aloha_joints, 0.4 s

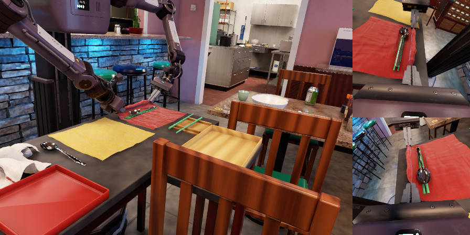R joints 64 39 -124 107 -7 5 -124, 271 40 34, -13 78 -61, 98 0 -21, 2. L joints 70 77 -127 100 -26 39 -154, 270 255 34, -13 -78 -61, -98 0 21, 2. Torso joints 809. Base. Camera 987 -743 379, -47 82 -33, 85 52 8
[1.229, 1.342, -2.224, 1.741, -0.446, 0.681, -2.691, 0.02, 1.113, 0.680, -2.158, 1.869, -0.114, 0.087, -2.156, 0.02, 0.809, 0.000, 0.000, 0.000]

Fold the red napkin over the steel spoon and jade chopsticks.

[1.230, 1.240, -2.137, 1.649, -0.658, 0.754, -2.583, 0.00, 1.161, 0.628, -2.108, 1.782, -0.269, 0.255, -1.953, 0.00, 0.809, 0.000, 0.000, 0.000]
